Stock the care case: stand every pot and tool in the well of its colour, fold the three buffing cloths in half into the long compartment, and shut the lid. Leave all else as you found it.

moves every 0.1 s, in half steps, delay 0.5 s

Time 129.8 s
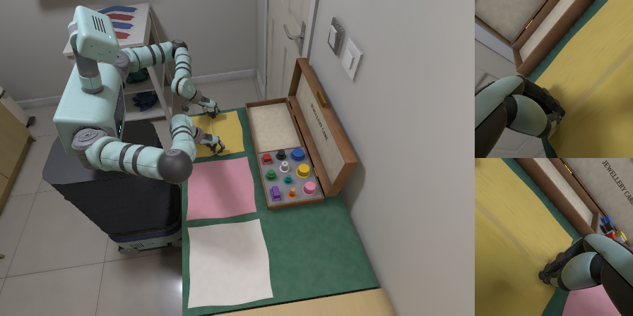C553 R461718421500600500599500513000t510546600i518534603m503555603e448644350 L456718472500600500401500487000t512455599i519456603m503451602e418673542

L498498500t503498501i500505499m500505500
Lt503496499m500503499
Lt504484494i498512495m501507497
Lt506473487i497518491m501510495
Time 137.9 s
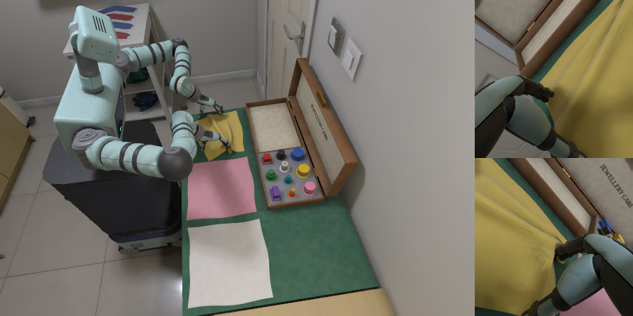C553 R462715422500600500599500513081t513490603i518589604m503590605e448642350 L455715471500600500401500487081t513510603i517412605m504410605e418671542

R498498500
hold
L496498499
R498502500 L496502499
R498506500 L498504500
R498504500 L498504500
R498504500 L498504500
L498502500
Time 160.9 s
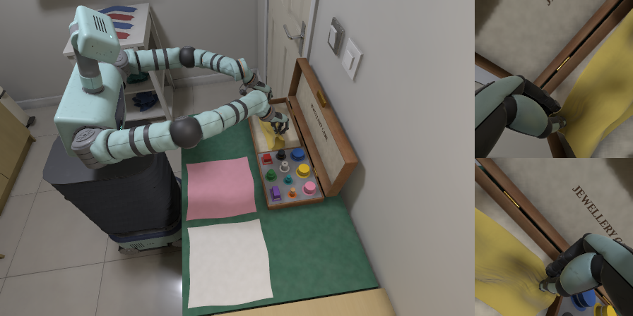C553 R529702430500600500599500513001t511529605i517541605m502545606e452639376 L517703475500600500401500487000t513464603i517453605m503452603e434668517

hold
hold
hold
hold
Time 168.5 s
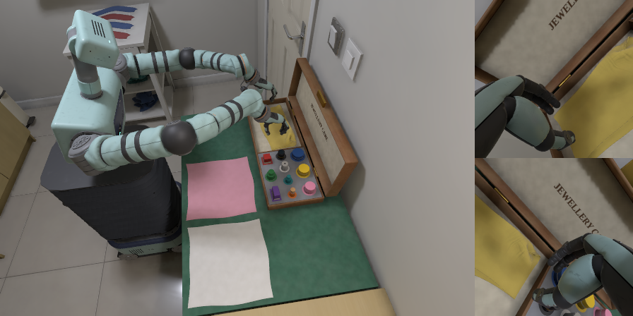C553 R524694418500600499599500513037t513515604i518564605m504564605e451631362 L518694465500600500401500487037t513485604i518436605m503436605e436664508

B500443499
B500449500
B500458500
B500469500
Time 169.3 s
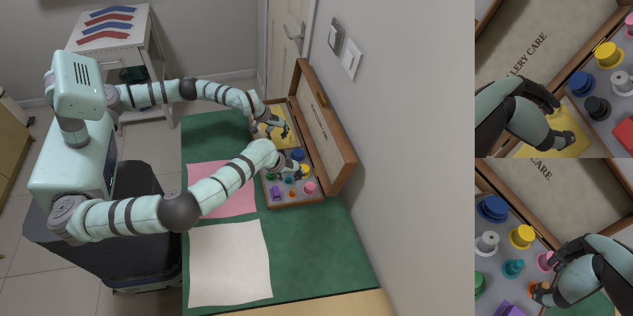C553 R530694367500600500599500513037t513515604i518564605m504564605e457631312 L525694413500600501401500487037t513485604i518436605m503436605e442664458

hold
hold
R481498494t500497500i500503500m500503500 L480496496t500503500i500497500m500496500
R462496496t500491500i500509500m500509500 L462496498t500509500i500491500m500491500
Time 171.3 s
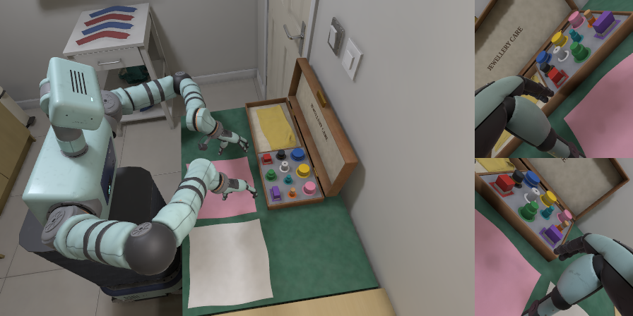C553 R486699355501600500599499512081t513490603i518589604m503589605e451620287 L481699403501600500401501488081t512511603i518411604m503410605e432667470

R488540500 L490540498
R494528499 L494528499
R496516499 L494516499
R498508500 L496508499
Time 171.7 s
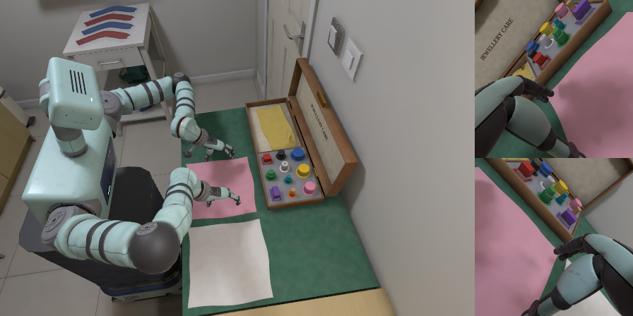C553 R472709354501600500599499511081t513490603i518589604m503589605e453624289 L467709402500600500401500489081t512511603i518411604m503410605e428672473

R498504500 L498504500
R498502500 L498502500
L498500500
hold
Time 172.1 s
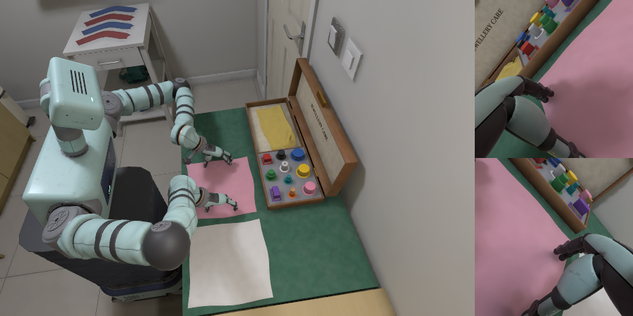C553 R471716354500600500599500511081t513490603i518589604m503589605e455628291 L466716402500600500401500489081t512511603i518411604m503410605e427677473

Lm501501500
hold
Rt500507501i500497501m500497500 Lt500493501i500502501m500503500
Rt500513501i500492501m500492500 L498500500500500500500t500487501i500508501m500509500
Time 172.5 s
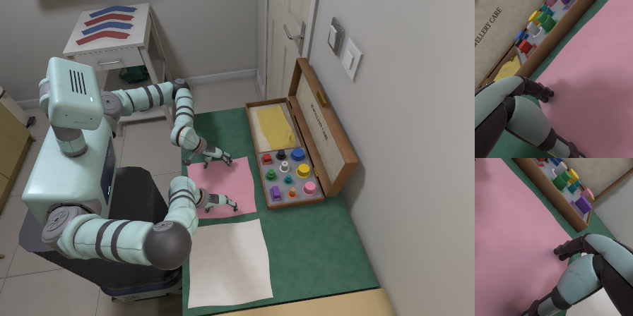C553 R470717354500600500599500511081t513490603i518589604m503590605e456629292 L466717402500600500401500489081t512511603i518411604m503410605e426678473

R498500500500500498500t500515501i500489501m500488500 L498498500500500498500t500485501i500511501m500513501
Rt500513500i500488500m500487500 L496498499t500486500i500512500m500514500
Rt500513500i500489500m500487500 Lt500487500i500511500m500513500
Rt500514500i500489500m500488500 Lt500488500i500511500m500512500
Rt500508500i500490500m500488500 Lt500492500i500511500m500512500
Rt500502500i500495500m500489500 Lt500493500i500505500m500507500
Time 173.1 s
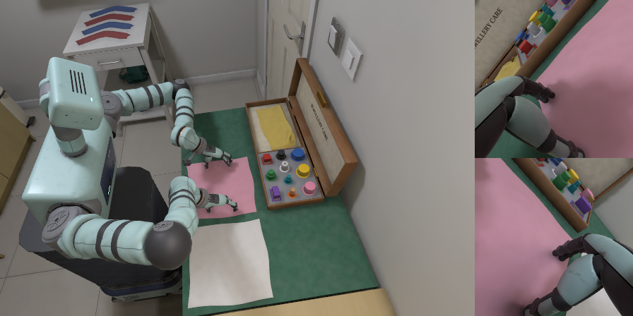C553 R471717354501600500599499511074t513498604i518583606m503587605e456629292 L466717402501600500401501489076t512503604i518416605m503414605e426678473

Ri500496500m500495500 Li500504500m500505500
Rm500495500 Lt501499500i500501500m500502500
Rt501511500i500494499m500497500 Lt501490499i500507499m500503500
Rt501522498i499488498m500494499 Lt502479496i500513497m500507498
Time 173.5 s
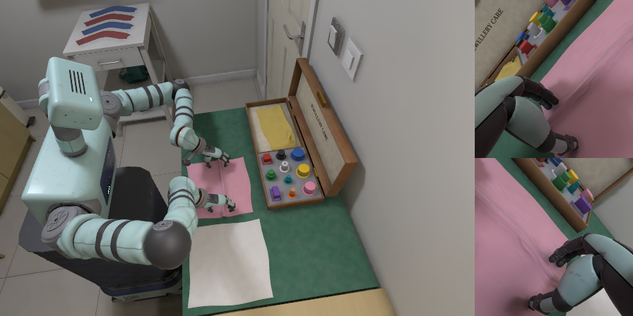C553 R470717354501600500599499511052t513507604i518569606m503573605e456629292 L465717402501600500401501489049t512491604i517431605m503428605e426678473

Rt502531494i499483496m500491498 Lt502471493i500518496m500510498
Rt502529493i499485496m500490498 Lt502479494m500511498
Rt501517495i500490497m500491498 Lt499513503i500489503m500499502
Rt501503500i500496500m500494500 Lt498521505i500484503
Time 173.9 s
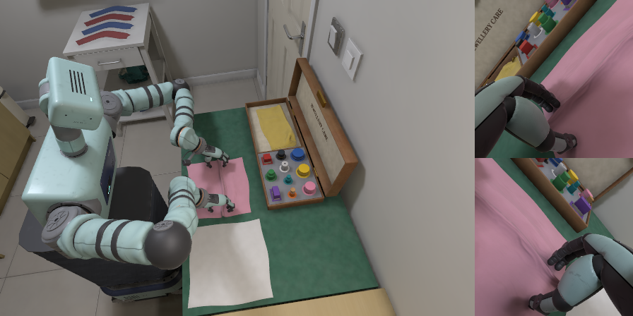C553 R471717354501600500599499511047t513506604i518564606m503567605e456629292 L466717402501600500401501489043t512489604i517435605m503432605e426678473

Rt500496502i500499501m500497501 Lt499520504i500485502m500494502
Rt500494502i500500501 Li500490500m500494501
Rt499495502 Lt500507501i500497500
R498498500m500498500 L498498500t499506501i500501500
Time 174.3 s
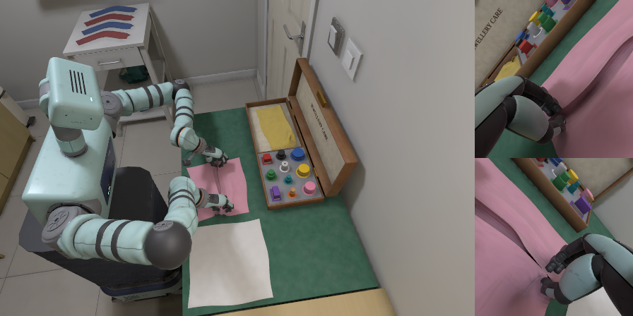C553 R471717354501600500599499511009t514532600i517549602m503559604e456629292 L466717402501600500401501489005t514465599i518452602m503442603e426678473

R498496500i500500501 Lt499506501m500496501
hold
Ri500499500m500498500 Lt499505500
R498498500t500501500i500498500 Lm500499500
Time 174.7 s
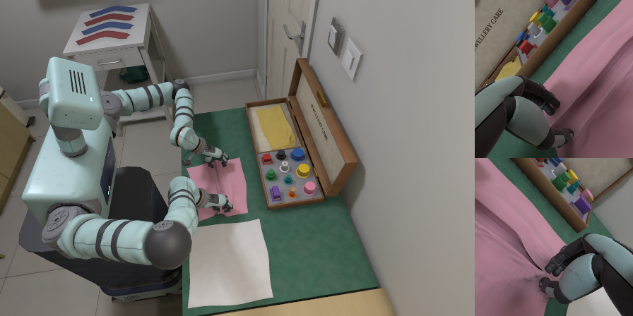C553 R471717354501600500599499511011t514528602i517549603m503555604e456629292 L466717402501600500401501489034t513483604i518434605m503437605e426678473

Rt500499501i501500500 Lt500497500i500503500m500503500
R498500500500500498500 Lt500495500i500504500m500505500
R498500500501500496500t500498501 L498500500i500504500m500505500
Rm500499500 Lt500495500i500504500m500506500
Lt500495499i500504500m500506499
Lt500494499i500504500m500506499
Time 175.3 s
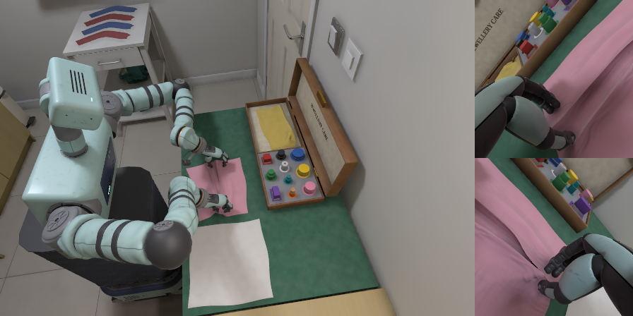C553 R471717354501600500599499511012t513527603i517548604m503554605e456629292 L466717402501600500401501489038t513486605i518436605m503435606e427678473

R498500500t500497501i500501501 Li500504500m500506499
Lt500495500i500504500m500505500
Li500504500m500504500
Rt500498500 Lt500495500i500504500m500505500
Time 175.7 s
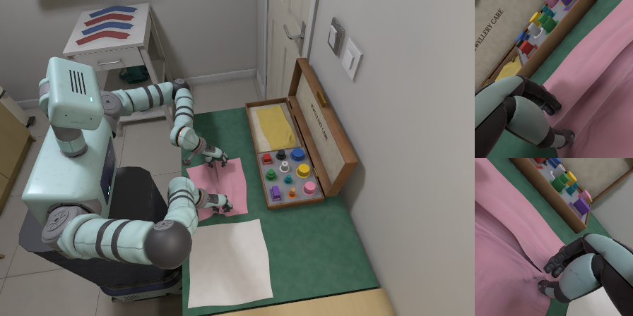C553 R471717354503600501599497511012t513527604i518549604m503554605e456629292 L466717402501600500401501489031t513483605i518441605m503439606e426678473

Ri500499500m500498500 Lt500494500i500504500m500505500
Lt500498500i500505500m500505500
Li500505500m500505500
Li500505500m500505500
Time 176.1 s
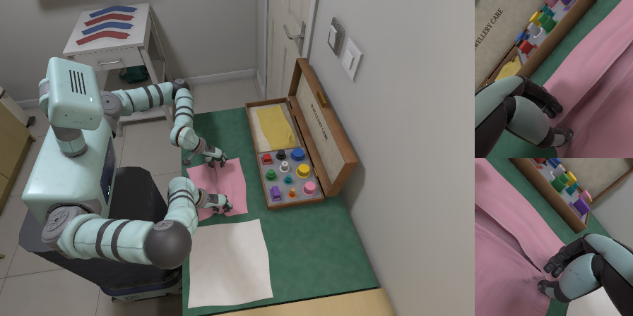C553 R471717354503600501599497511013t513527604i518549605m503554605e456629292 L466717402501600500401501489024t513481604i517446605m503445605e426678473

Li500505500m500505500
Li500505500m500505500
Li500505499m500506499
Li500506498m500506499
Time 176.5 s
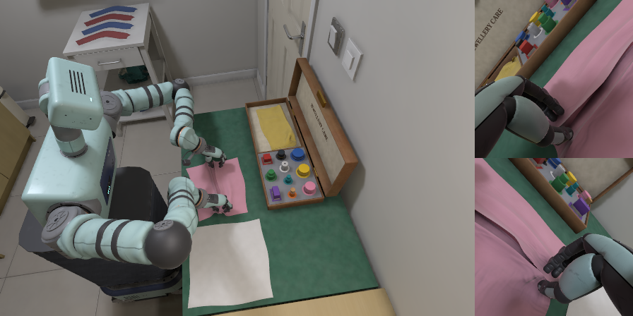C553 R471717354503600501599497511013t513526604i518549605m503554605e456629292 L465717402501600500401501489018t513481605i517450605m503450605e426678473

Lm500506499
L498498500t500490498i500501499m500500499
L498496500500500502500t501485497i499503499m500501499
Lt501482495i499506497m501502498
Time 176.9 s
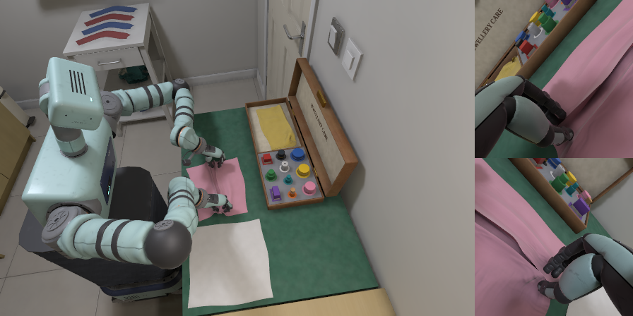C553 R471717354503600501599497511013t513526604i518549605m503554605e456629292 L466717402501600500401501489013t513481605i518456606m503455606e426678473

hold
Lt501487496i500507497
hold
hold
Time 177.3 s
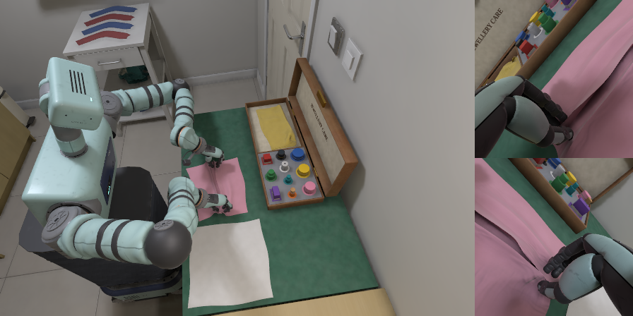C553 R471717354503600501599497511013t513526604i518549605m503554605e456629292 L466717402501600500401501489006t513479605i518462604m503461605e427678473

Li498507497m500504499
Rt499489501 Lt501486496i497508497m500505499
Rt498488501
Rt497487502 Li499508496m500505498
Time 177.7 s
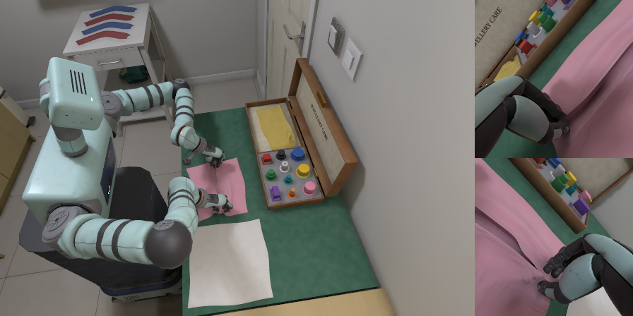C553 R471717354503600501599497511013t513526604i518548605m503553605e456629292 L466717402500600500401500489000t513473604i517461604m504460604e427678473

hold
Rt498490501
Rt498488501 Li500507497
hold
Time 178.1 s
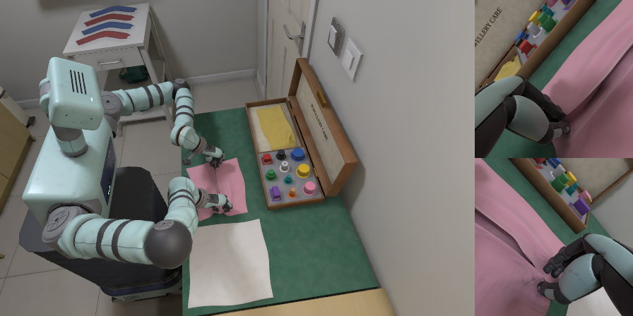C553 R471717354503600501599497511015t513523604i518548605m503553605e456629292 L466717402500600500401500489000t512474604i516462604m504461605e427678473

hold
Rt498488501
Lt501485495
Rt498488500
Rt498486500
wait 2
Rt498487500
Rt498487499
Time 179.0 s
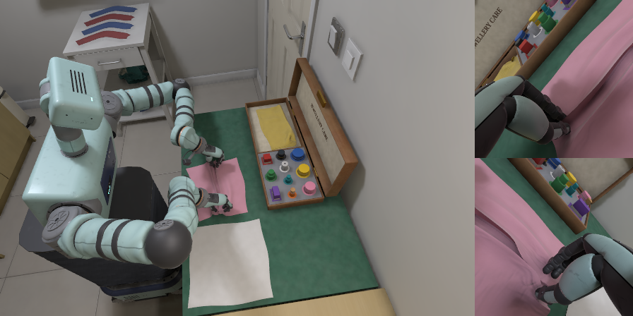C553 R471717354503600501599497511021t511517606i518548605m503552605e456629292 L466717402500600500401500489000t513474604i517463604m504461605e427678473

Rt498486499
Rt498485499
hold
Rt499486499
Rt499485498
Rt499487498
hold
Rt499490498i500501500
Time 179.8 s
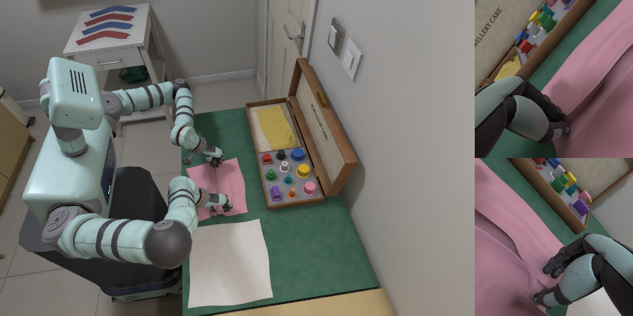C553 R471717354503600501599497511026t510511606i518548605m503552605e456629292 L466717402500600500401500489000t513474604i517463604m504461605e427678473

hold
Rt505496499i500497500m500496500
R495500497500500502500t505498499i500496500m500495500
Rt505499499i500495500m500495500
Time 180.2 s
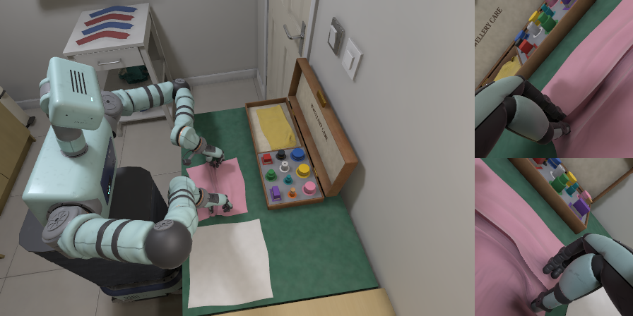C553 R471717354503600501599497511034t508503606i518548605m503552605e456629292 L466717402500600500401500489000t513474604i517463604m504461605e427678473

Rt503500499i500495500m500495500
Rt502502500i500495500m500495500
Rt501504500i500495499m500496500
Rt500505500i500495498m500500499
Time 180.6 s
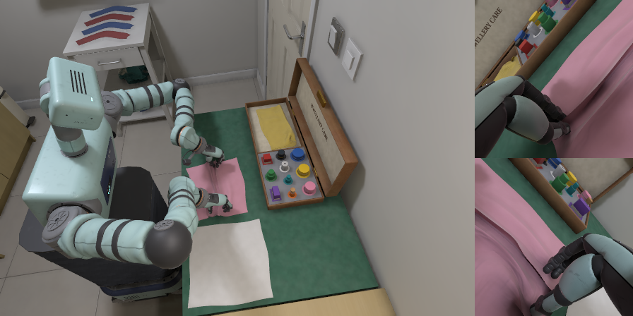C553 R471717354502600500599498511036t509500605i518548605m503550605e456629292 L466717402500600500401500489000t513474604i517463604m504461605e427678473

Rt500505500
Rt500506500
R498498500t500508500
Rt500509500
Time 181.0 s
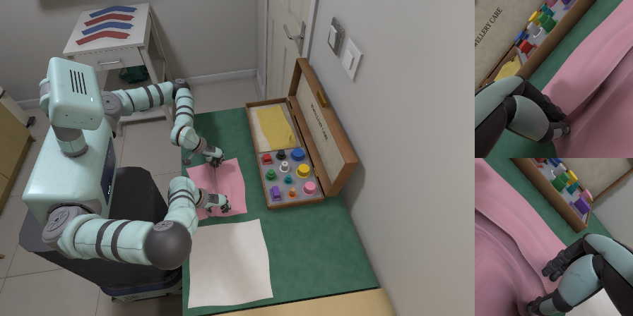C553 R471717354502600500599498511032t512501605i518543606m503547606e456629292 L466717402500600500401500489000t513474604i517463604m504461605e427678473

Rt500511500
Rt500511500
Rt500511500
Rt500511499
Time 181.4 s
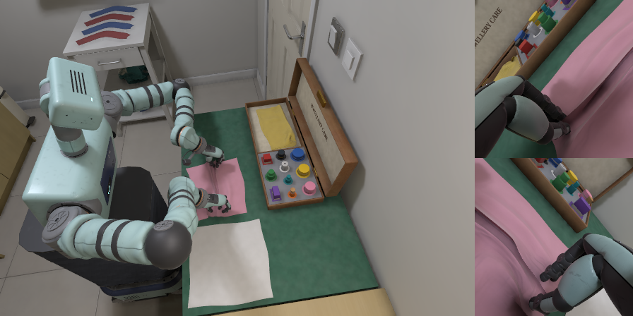C553 R470717354502600500599498511024t512505605i517535603m503548605e456629292 L466717402500600500401500489000t513474604i517463604m504461605e427678473

Rt500511499
Rt500510499
Rt500508500
Rt501507499i500501500m500499500
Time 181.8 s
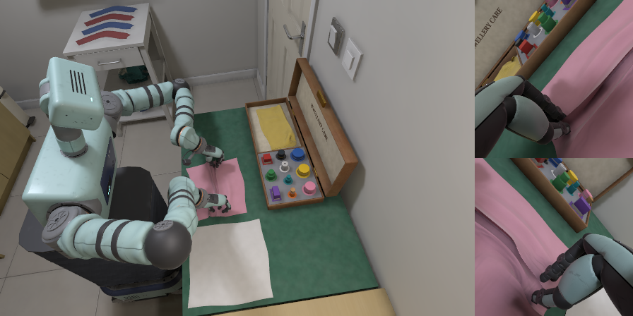C553 R470717354501600500599498511015t512514605i517535603m503548605e456629292 L466717402500600500401500489000t513474604i517463604m504461605e427678473

Rt501512497i499497499m500496499
Rt502517495i499494497m500494498
hold
hold
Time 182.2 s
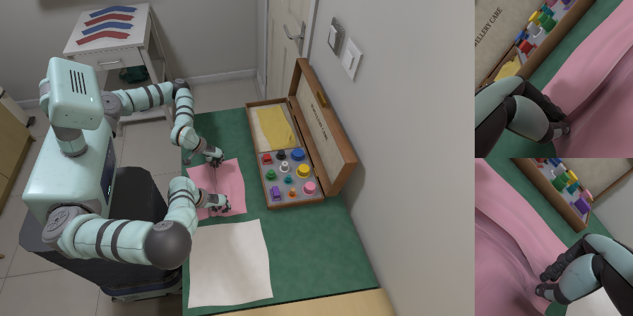C553 R470717354501600500599498511007t512522605i518535603m503547605e456629292 L466717402500600500401500489000t513474604i517463604m504461605e427678473

R498494500 L498492500
R498488500t503516495 L498484500
R498484500 L500482498
R498482498 L498482498
R498482498 L496480499
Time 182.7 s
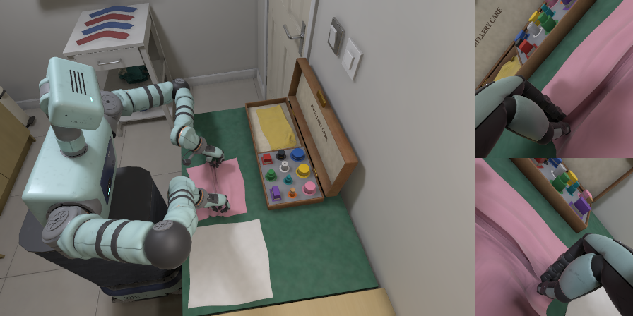C553 R470717354502600500599498511002t511525605i516535603m503544604e456629292 L466717402500600500401500489000t513474604i517463604m504461605e427678473

R498482500 L498482500
L498488500
hold
hold
